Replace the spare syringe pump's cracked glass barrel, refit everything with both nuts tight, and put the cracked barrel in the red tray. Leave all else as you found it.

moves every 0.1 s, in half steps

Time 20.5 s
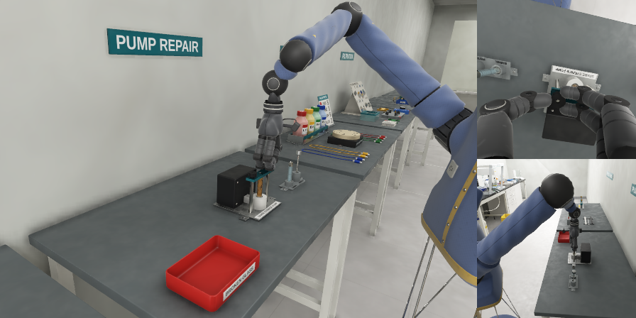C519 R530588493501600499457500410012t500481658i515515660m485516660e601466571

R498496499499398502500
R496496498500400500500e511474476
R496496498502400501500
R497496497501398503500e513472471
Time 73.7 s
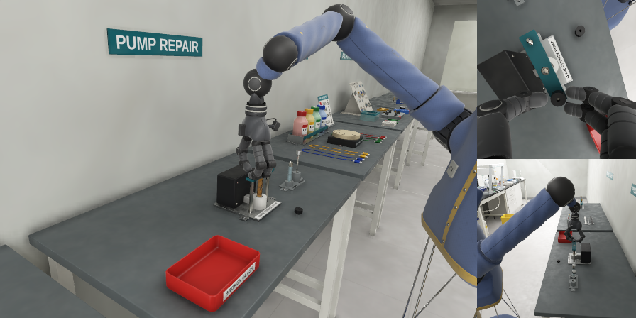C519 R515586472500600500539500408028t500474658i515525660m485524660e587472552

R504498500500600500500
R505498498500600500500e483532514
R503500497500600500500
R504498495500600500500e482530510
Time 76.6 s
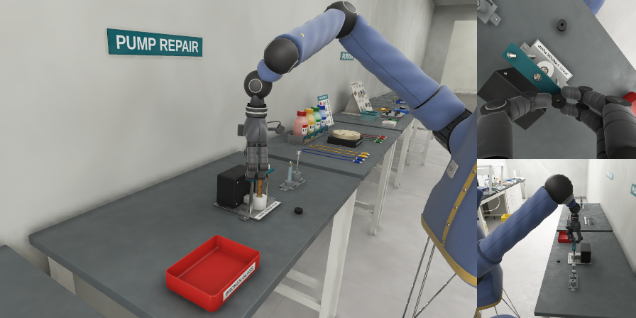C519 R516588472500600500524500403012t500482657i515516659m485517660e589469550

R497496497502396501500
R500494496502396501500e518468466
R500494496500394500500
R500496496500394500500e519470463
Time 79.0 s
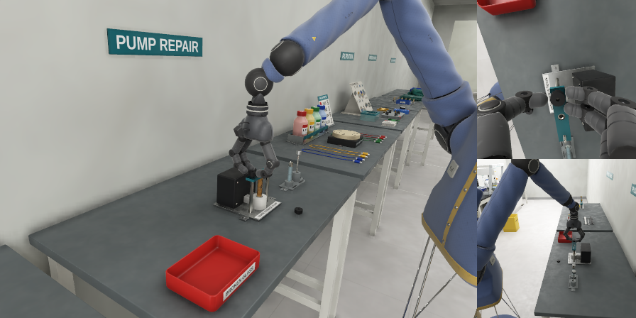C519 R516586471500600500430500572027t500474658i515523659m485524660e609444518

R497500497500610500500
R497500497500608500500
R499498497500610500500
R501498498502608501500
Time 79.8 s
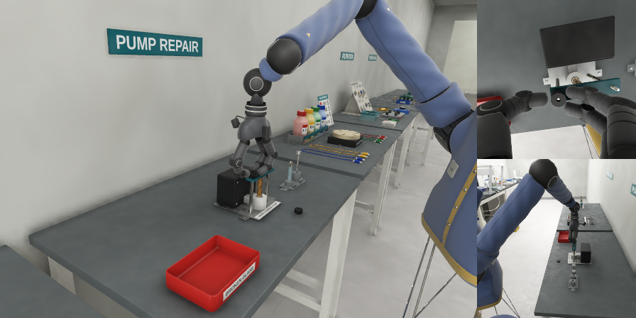C519 R515586471500600500572500569028t500474659i515524660m485524660e597456538

R499498502500610500500
R503498499500608500500e474536528
R503498499500606500500
R502498501502606501500
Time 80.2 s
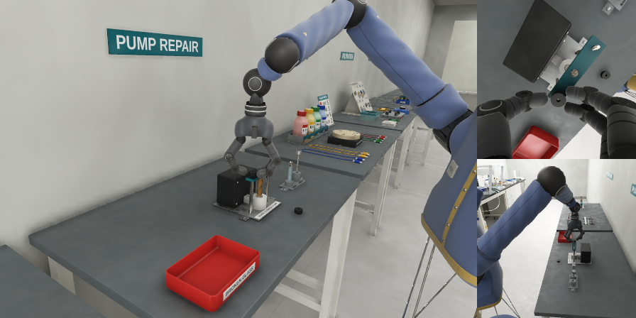C519 R515586472500600500599500487028t500474659i515524660m485524660e592463546

R502498501500604500500e475534521
R503500499500602500500
R504498500500604500500
R505498498500604500500e478536519
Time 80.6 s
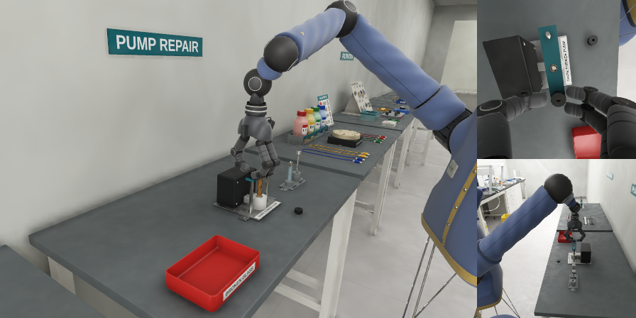C519 R515586472500600500570500428028t500474659i515524660m485524660e588470551

R505498498500602500500
R505498498500602500500e480532515
R503498499500600500500
R503498497500600500500e480532510
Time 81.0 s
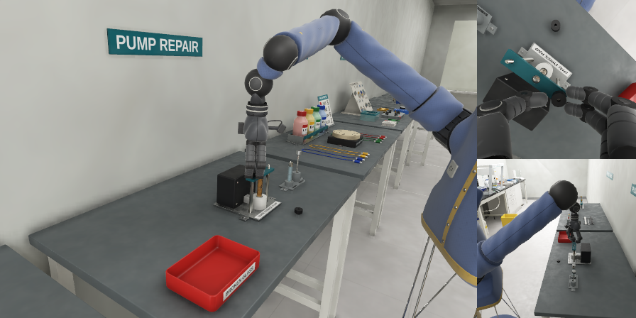C519 R516586472500600500493500400028t500474659i515524660m485524660e585476555

R504498495500600500500
R504498495500598500500e482530510
R504498495500598500500
R504498495500600500500e483530508
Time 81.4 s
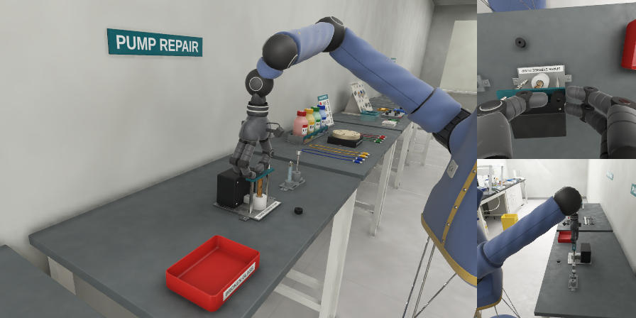C519 R516586472500600500429500430028t500474659i515524660m485524660e581482558

R503500497500600500500
R503500495500594500500t500504500i500497500m500497500e487526505
R502502496500562500500t500506500i500495500m500495500e494510499
R502500496500526500500i500495500e503494495
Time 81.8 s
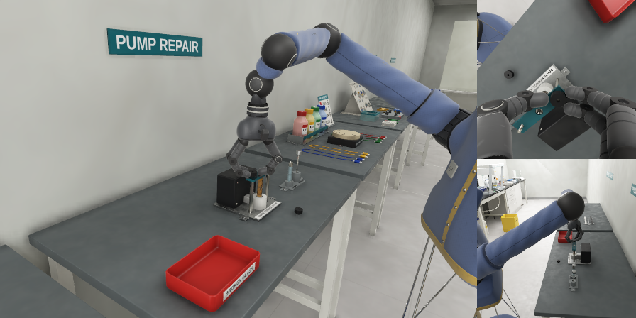C519 R516587472500600500401500485023t500477659i515522660m485522660e579486559

R503500497t500504500i500495500m500495500
Rt500498500i500495500m500495500
Ri500499500m500499500
Rt500505496i500495497m500495497
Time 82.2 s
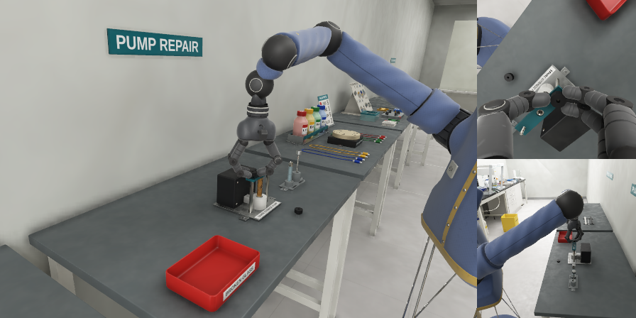C519 R516587472500600500401500487018t500478659i515518661m485519660e580485559

Rt500514492i500489494m500489494
Rt500520488i500483491m500484491
R503496497500496500500e502494496
R501496498500464500500t500516492m500486494e517462482
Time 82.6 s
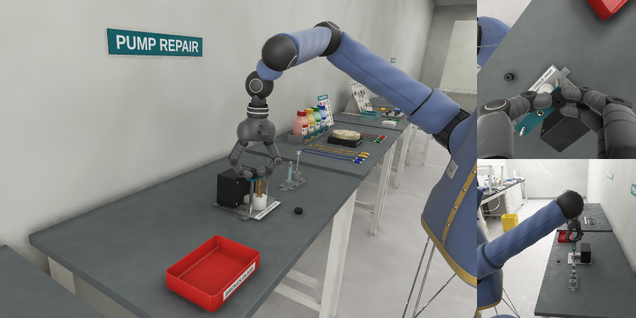C519 R516587472500600500401500487013t500482657i515517659m485517659e580485558

R501494498500426500500t500512494i500488494m500489495e523450478
R500494500500406500500t500513493i500487494m500489495
R500496500500398500500t500515491i500485493m500486493e516472485
R500496500500402500500t500518489i500483491m500484492
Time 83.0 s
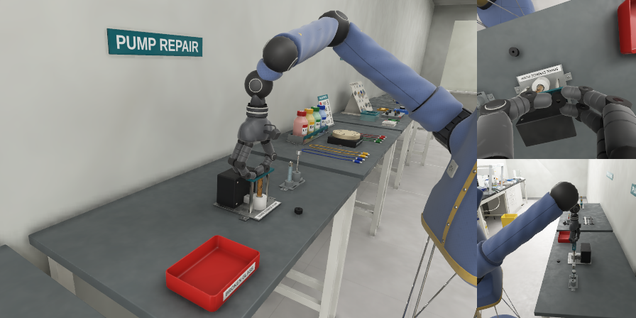C519 R516587472500600500427500432013t500482657i515517659m485516659e585476555

R500496500502406501500
R498496499500410500500
R499496497500406500500
R499496497500400500500
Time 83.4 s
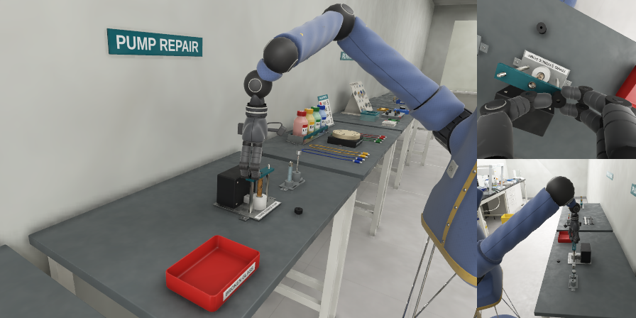C519 R516587472500600500487500401012t500482657i515517659m485516659e587471552

R499496497502398501500
R499496497502398501500
R499496497500396500500e517470473
R499496497500396500500
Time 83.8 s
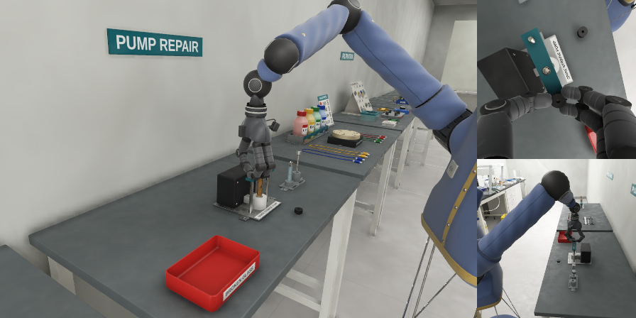C519 R515587472500600500558500419012t500482657i515517659m485516659e591465547

R500494496500396500500
R500496496500394500500e520470467
R500496496500392500500
R500494496499392502500
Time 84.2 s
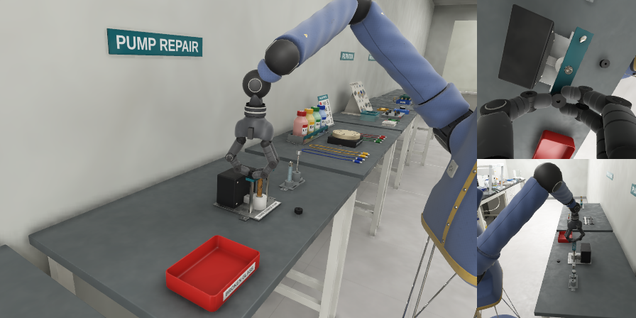C519 R515587471501600500598499482012t500482657i515517659m485516659e595458540

R500496496499390502500e522472462
R502494496502390501500
R503494495502390501500
R502496496500392500500
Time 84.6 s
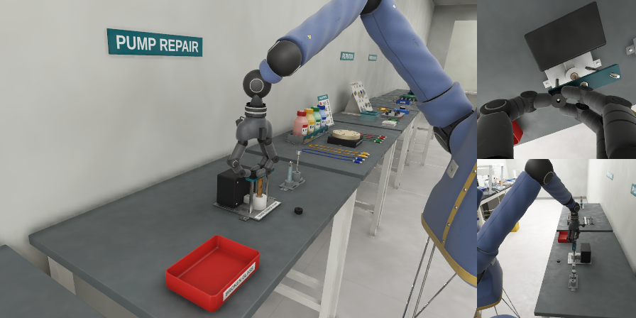C519 R515587471500600501586499550012t500482657i515517660m485516659e601452531

R503494497500392500500e524476458
R503494497500390500500
R503496497500388500500e524478452
R503494497500390500500
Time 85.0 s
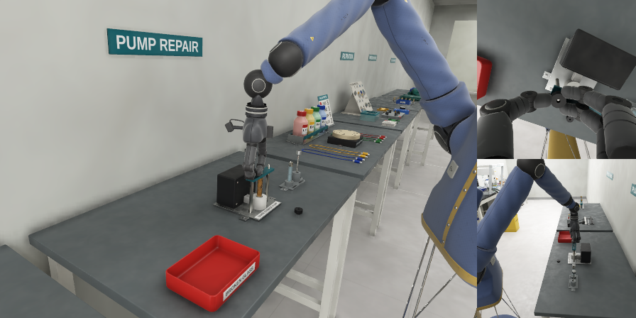C519 R516587471500600501514499599012t500482657i515517660m485516659e606446522

R503494497500392500500
R503496499500396500500t500510495i500491496m500492496e512490468
R503494499500400500500t500499500i500499500m500499500e504496486
R503494499500412500500t500498500i500501500m500501500e497502501
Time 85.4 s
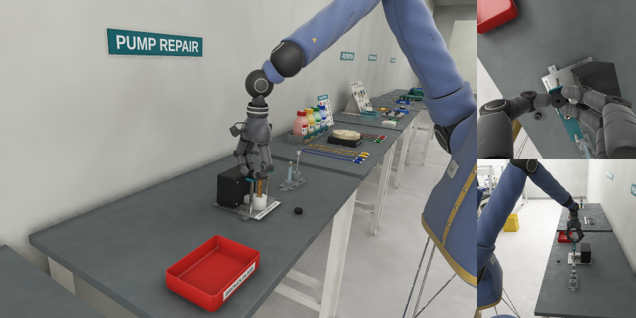C519 R516587471500600501442499581014t500481658i515517660m485517660e610443514

R503496499498448499500t500498499i500502499m500502499e491506511
Rt500497499i500503499m500503499e487508514
R502496496500498500500t500495500i500506499m500506499
R502494496502514501500t500495501i500506500m500507500
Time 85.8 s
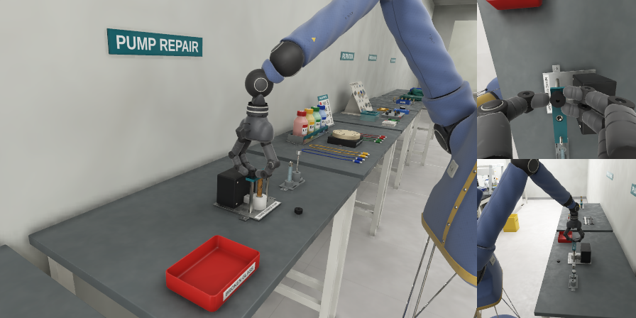C519 R516587471500600500425500566021t500477657i515521660m485520659e610443516

R502494496502556501500t500497501i500504500
R499498497500594500500m500502501
R498500499498610499500
R499500497500610500500t500501500
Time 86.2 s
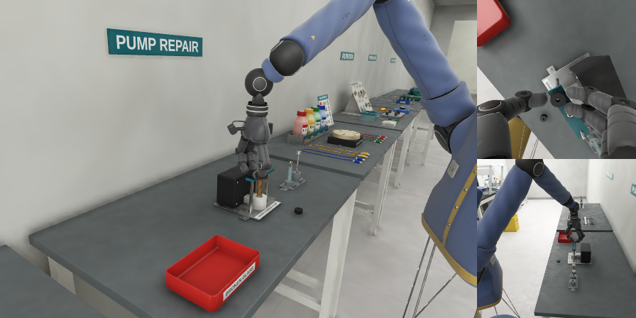C519 R516586471500600500472500596028t500474658i515524660m485525660e606447524

R500496496500610500500
R500496496500610500500
R498498499500610500500e470534537
R498500499500610500500
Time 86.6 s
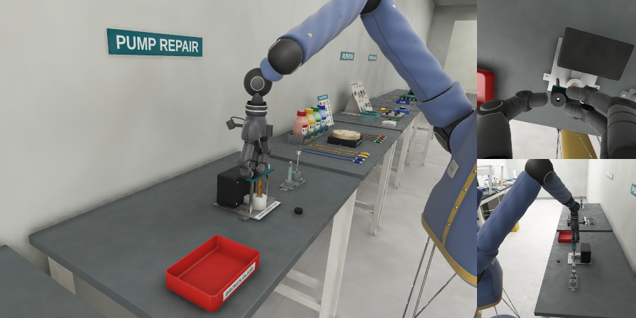C519 R515586471500600500549500587027t500475658i515524660m485524660e600453534

R500498500500608500500
R500498500500608500500e471534530
R500498500502610501500
R501498498500608500500
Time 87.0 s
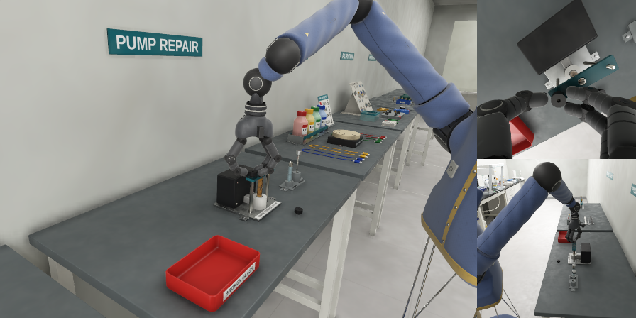C519 R515586471500600500594500535027t500475658i515524660m485524660e595459542

R503498499500606500500
R504498502501606498500e473536525
R504498500501604498500
R503498499500604500500e477534520
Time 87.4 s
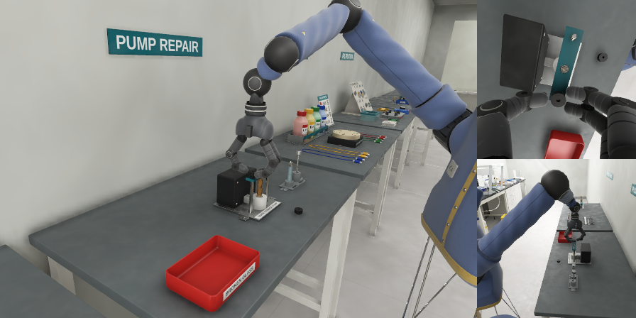C519 R515586472500600500587500451027t500475658i515524660m485524660e590467548

R503500499500604500500
R504498500500604500500e478534519
R503498499500604500500
R503498497500604500500e480532515
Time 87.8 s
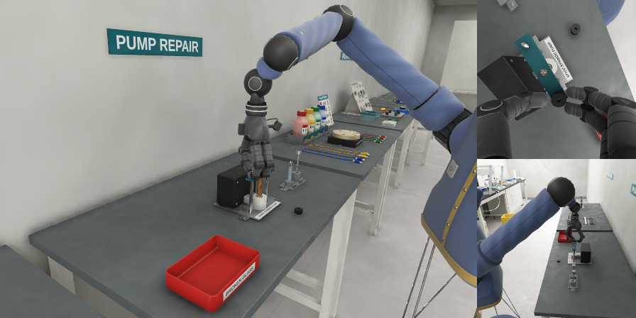C519 R515586472500600500529500404027t500475658i515524660m485524660e586473553

R505498498500602500500
R506498496500602500500
R506498496500600500500e482532511
R503498497500602500500
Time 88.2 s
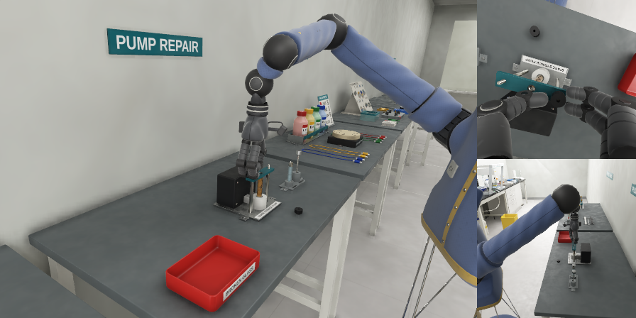C519 R516586472500600500456500410027t500475658i515524660m485524660e583480557

R504498495500600500500e484528506
R504500495500600500500
R503500495500600500500e482528505
R503500495500592500500
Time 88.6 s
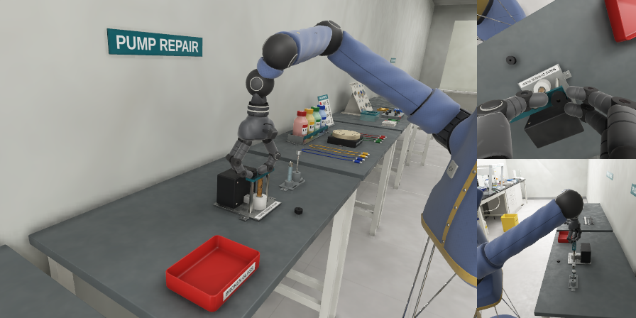C519 R516586472500600500408500462027t500475658i515524660m485524660e580485559

R502498496500558500500
R502498496500522500500
hold
Rt500504500i500496500m500496500
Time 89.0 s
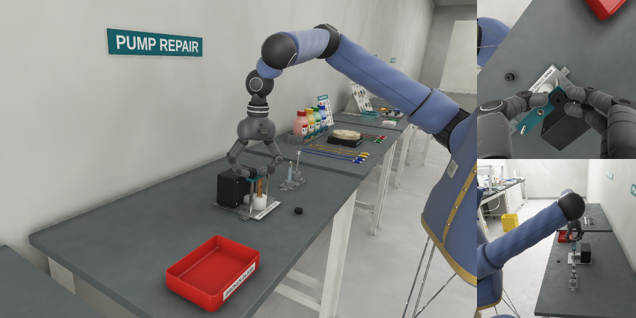C519 R516586471500600500401500487027t500475658i515524660m485524660e579487559

Ri500495500m500495500e503492495
R503500499t500504500m500495500e508486493
Rt500503500i500495500m500495500e505490494
Rt500503500i500495500m500495500
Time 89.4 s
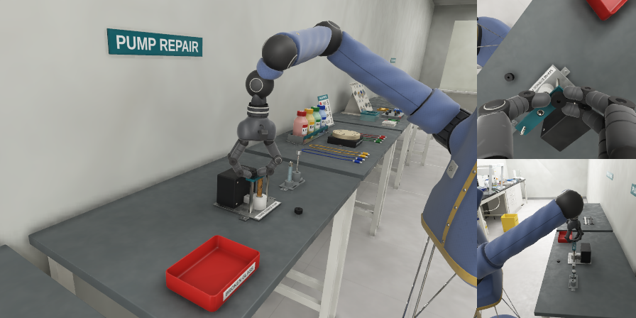C519 R517587471500600500401500487018t500479658i515520660m485520660e580485558

R501496498i500500501m500500499
Rt500502498i500498499m500497498
Rt500510494i500491495m500490495
Rt500516489i500485491m500484492
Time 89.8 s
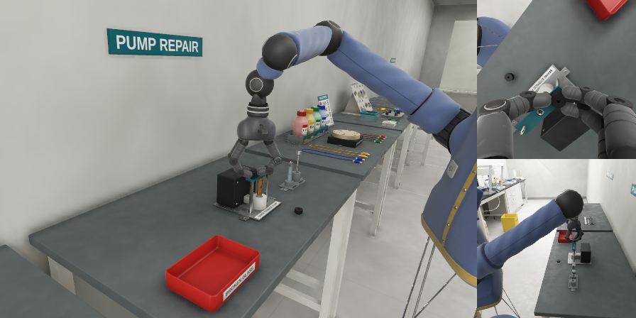C519 R516587471500600500401500487016t500480658i515518660m485518660e580485558

Rt500513493i500488494m500488494
Rt500513493i500488495m500488494
Rm500488495
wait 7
R503496499500462500500e516464483
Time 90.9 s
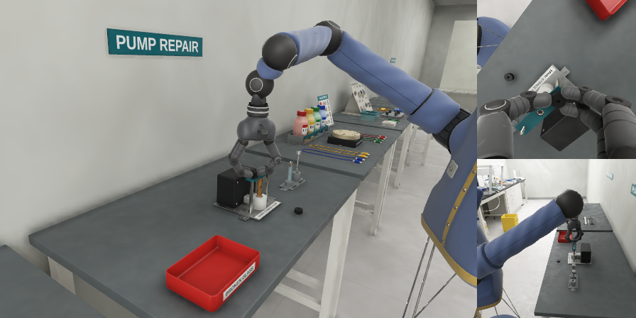C519 R516587471500600500401500487013t500481658i515516660m485517660e580485559

R502496501500422500500e526448477
R502494501500404500500t500515491i500487493m500487493
R500496500500400500500t500517490i500486492m500485492e516474485
R500496500500398500500t500519488i500484490m500483490
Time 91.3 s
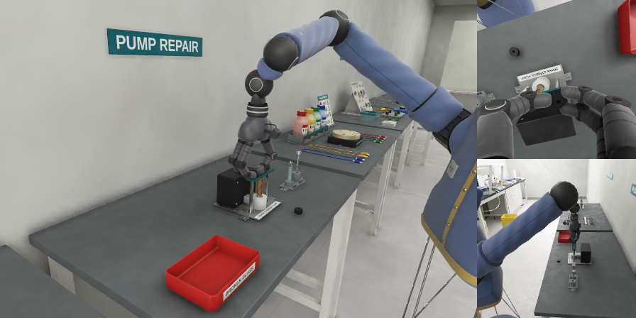C519 R516587472500600500427500431013t500481658i515516659m485516660e585476555

R500494500500398500500i500484491m500483491
R498496499500402500500
R498494499502406501500
R499494497502410501500
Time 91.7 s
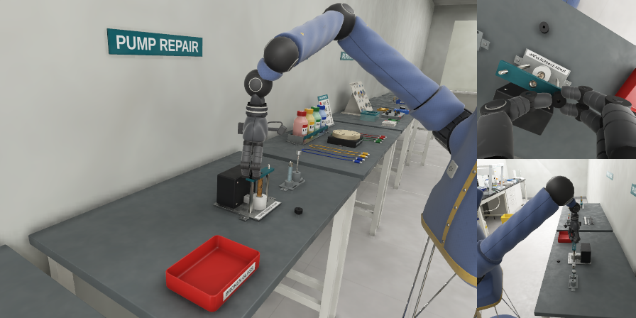C519 R516587472500600500491500400012t500482658i515516659m485516660e588471551

R499496497500408500500
R499494497500400500500
R499496497500396500500e516468470
R500496496502396501500
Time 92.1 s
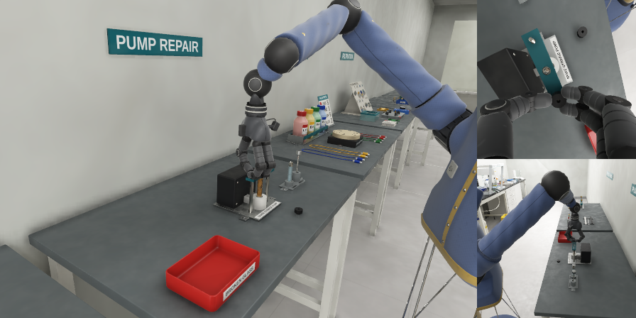C519 R515587472500600500558500419012t500482658i515516659m485516660e591465547

R500494496502396501500
R500496496500394500500e520474467
R500496496500394500500
R503494495500392500500
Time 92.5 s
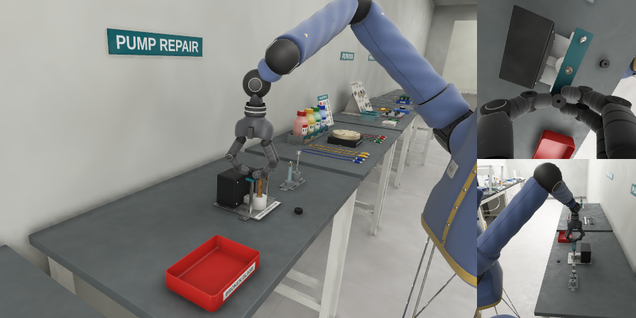C519 R515587472500600500598500482012t500482658i515516659m485516660e596458540

R503496495500392500500e520470461
R503496495500390500500
R503494495499390502500
R504494495499390502500e524474458
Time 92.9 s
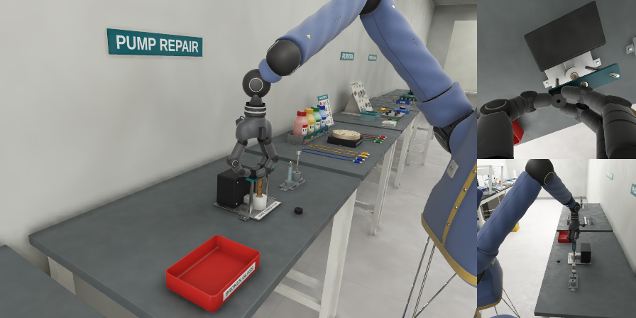C519 R515587471501600500581499558012t500482658i515516659m485516660e601452532

R503496497500390500500
R503496497502390501500
R503496497500390500500
R505496498500390500500e524480454
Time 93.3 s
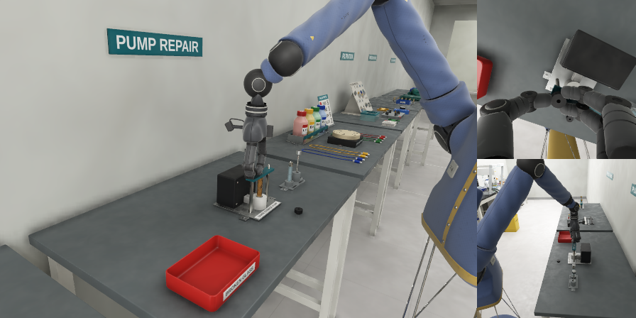C519 R516586471500600501514499599012t500482657i515516659m485516660e606446522

R505498498500394500500
R504496500500398500500e515490467
R504498500500414500500e504498486
R503498499500450500500
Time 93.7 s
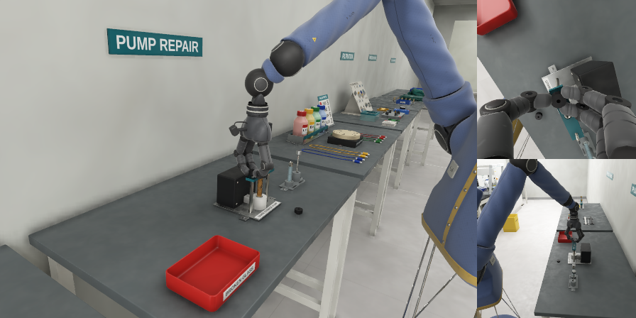C519 R516586471500600501451500587012t500482657i515516659m485516660e610443514

hold
Rt500518490m500484492
Rt500514492i500487493m500487493
Rt500512494i500488494m500488494
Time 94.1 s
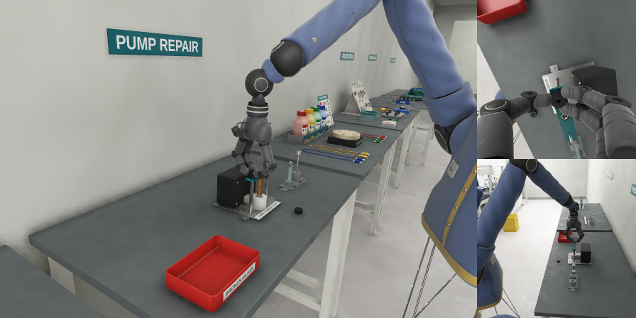C519 R516586471500600500439500580012t500482657i515516659m485516660e610443514

hold
R501488498
R503476499e498502519
R510472493500508500500e496502533
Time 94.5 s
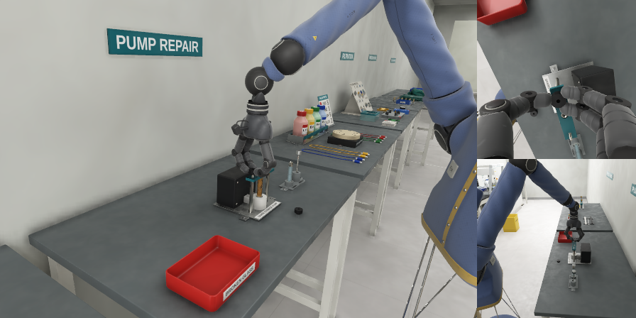C519 R516584471500600501440500580013t500481658i515516659m485516660e611442516

R519478487500516500500e490508541
R537496473500534500500e475520559
R556516460500554500500e455540578
R573538452500566500500t500515492i500487493m500486493e442556579
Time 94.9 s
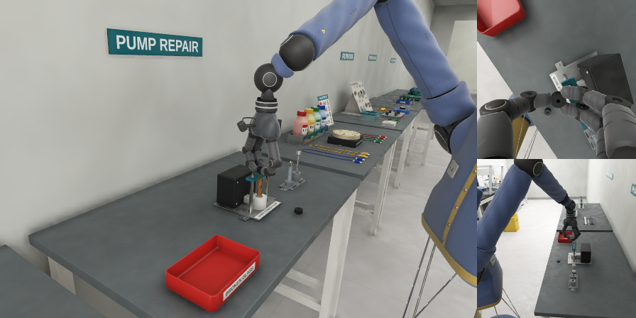C519 R523584466500600500460500592013t500481658i515516659m485516660e607446528

R575554451500570500500t500517490i500485492m500485492
R570570453500564500500t500519489i500484491m500483491
R561582458501556498500
R542590471501538498500
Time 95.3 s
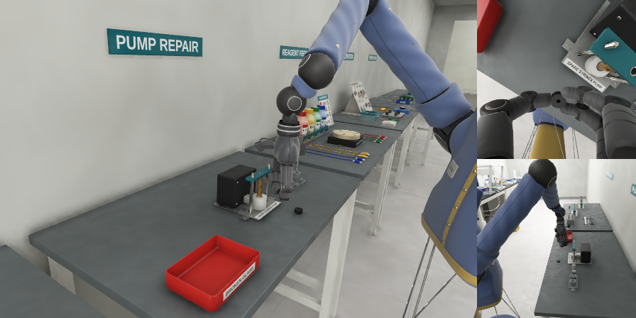C519 R538598456500600500506500600012t500482658i515516659m485516660e596457535

R523592484500520500500
R510574493498508499500e459542494
R503546497
R503522499
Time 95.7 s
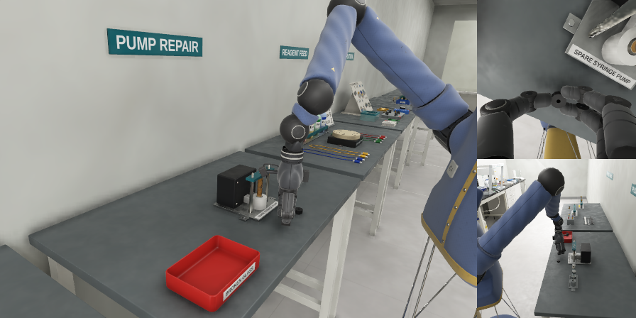C519 R540614455501600500516500599012t500482658i515516659m485516660e588465534

Rt500516491i500486492m500485492
Rt500513493i500488494m500488494
hold
hold
R499502497
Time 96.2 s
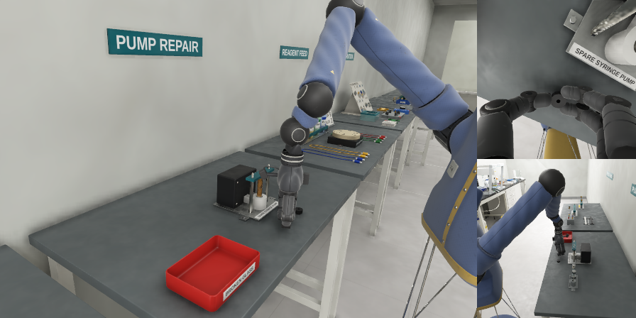C519 R540615455500600500516500599012t500482658i515516659m485517660e587466534

R497508497499502497500
R497514497
R499518497501500498500t500511494i500490495m500490495
R501512498t500505498i500496498m500495498
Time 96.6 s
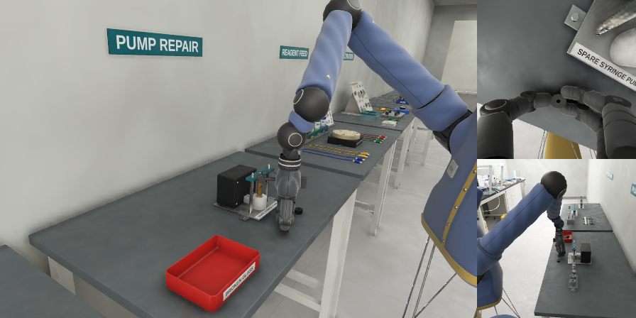C519 R540618454502600500516500599013t500481658i515516659m485517660e585468534

Rt500499500i500501500m500501500
Rt500498500i500502500m500502500
R501500498t500497500i500503500m500503500
Rt500497500i500504500m500504500
Rt500495500i500506500m500506500
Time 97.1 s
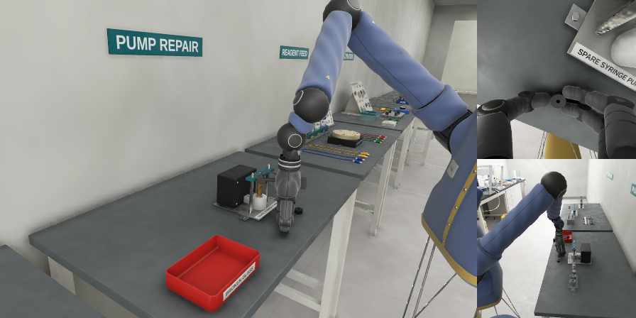C519 R540618454502600500516500599019t500478658i515519660m485520660e585468533

hold
hold
Rt500499501m500501500
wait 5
R501500498
hold
hold
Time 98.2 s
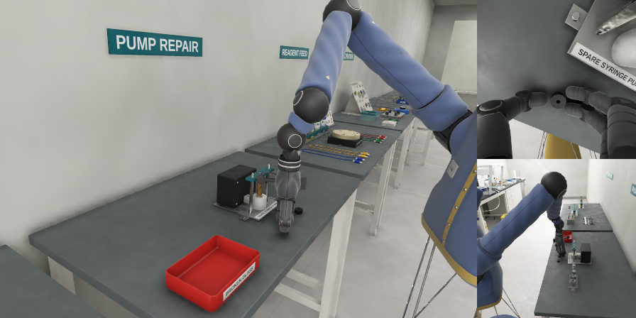C519 R540619454502600500516500599028t500474659i515524660m485524660e585468534

R501486498
R501472498t500501500
R501452498500502500500
R500440500500508500500t500496500i500504501m500504500
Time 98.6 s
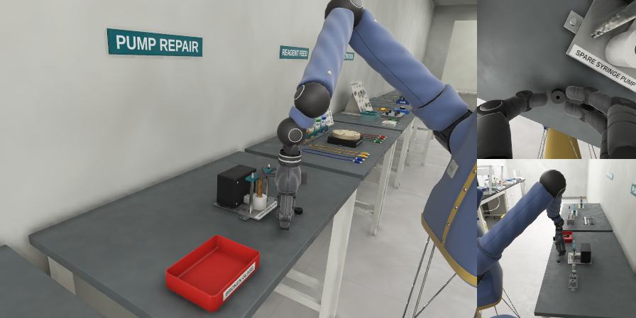C519 R540613454502600500516500599027t500475659i515524660m485524660e587466535

R492424512502528501500t500494500i500505501m500505500e530472521
R484414526502552501500e531472532
R480414535502576501500i500503500e525482542
R474424541502590501500e517494545
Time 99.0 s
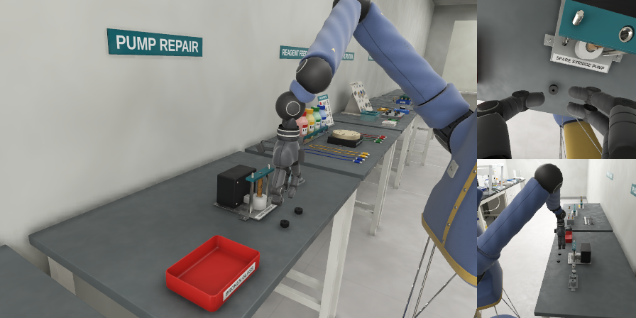C519 R537599458501600500542500591037t500469659i515528660m485529660e594460541

R471436544503596499500e510504544
R471444544503596499500e506508540
R469452543502598501500e502510538
R472460542502596501500e499512535
